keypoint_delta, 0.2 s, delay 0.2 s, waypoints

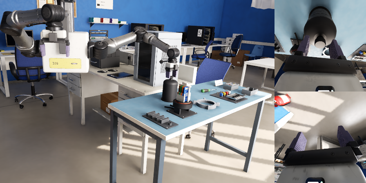R -364 157 1022, 0 100 0, 99 0 16, 94. L 277 383 1659, 0 100 0, 78 0 63, 60. Base. Camera 575, 1 30 95, 100 -5 0

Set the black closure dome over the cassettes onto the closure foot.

R500500500 L501516500467500475530499525 B500500500
